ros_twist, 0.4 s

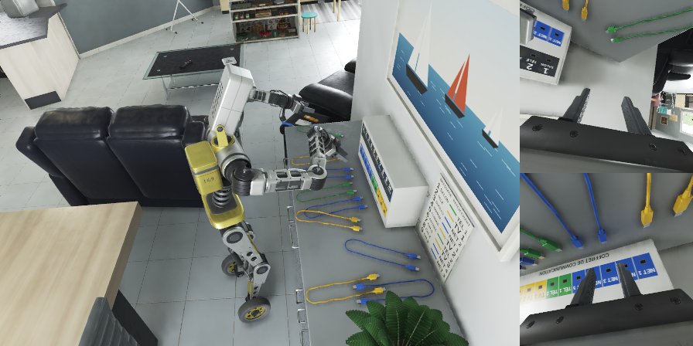R 606 -87 1033, 64 -32 -69, 46 89 1, 37. L 535 159 1206, 86 0 -50, 0 100 0, 55. Base. Camera -149 -1150 2114, 21 71 -67, 93 -36 -10

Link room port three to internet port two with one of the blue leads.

right_twist: {linear: {x: 0.006, y: 0.007, z: -0.049}, angular: {x: 0.00, y: 0.03, z: -0.04}}
right_gripper: {position: 0.037}
left_twist: {linear: {x: 0.000, y: 0.000, z: 0.000}, angular: {x: 0.00, y: 0.00, z: 0.00}}
left_gripper: {position: 0.055}
cmd_vel: {linear: {x: 0.000, y: 0.000}, angular: {z: 0.000}}
